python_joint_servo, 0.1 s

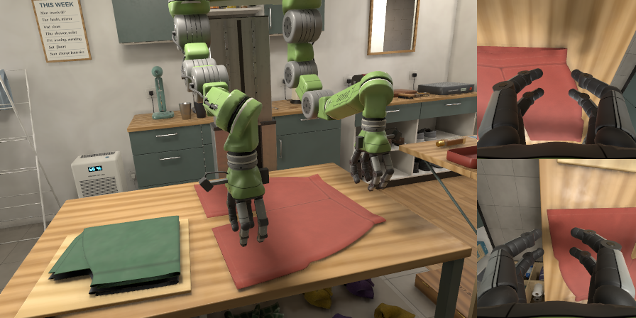R joints -2 36 37 17 145 109 -37, 655 -173 128, 0 0 -100, -100 -7 0, 44, tips 18 -30 146, 18 30 146, -18 30 146, -18 -30 146. L joints 3 -4 48 67 124 143 -55, 508 217 127, 0 -1 -100, 100 7 0, 44, tips 18 30 146, 18 -29 147, -18 -29 147, -18 29 147. Torso joints 784. Base. Camera 1246 -297 488, -93 18 -31, 21 97 -7
right.servo_j([-0.042, 0.622, 0.641, 0.302, 2.535, 1.900, -0.640])
right.gripper.move(0.044)
right.move_thumb(0.018, -0.030, 0.146)
right.move_index(0.018, 0.030, 0.146)
right.move_middle(-0.018, 0.030, 0.146)
right.move_ring(-0.018, -0.030, 0.146)
left.servo_j([0.048, -0.078, 0.840, 1.165, 2.166, 2.496, -0.962])
left.gripper.move(0.044)
left.move_thumb(0.018, 0.030, 0.146)
left.move_index(0.018, -0.029, 0.147)
left.move_middle(-0.018, -0.029, 0.147)
left.move_ring(-0.018, 0.029, 0.147)
torso.move(0.784)
base.move(0.000, 0.000, 0.000)

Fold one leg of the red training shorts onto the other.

right.servo_j([-0.041, 0.638, 0.623, 0.297, 2.539, 1.891, -0.636])
left.servo_j([0.048, -0.067, 0.832, 1.158, 2.169, 2.492, -0.958])
left.move_thumb(0.018, 0.030, 0.147)
left.move_index(0.018, -0.030, 0.147)
left.move_middle(-0.018, -0.030, 0.147)
left.move_ring(-0.018, 0.030, 0.147)
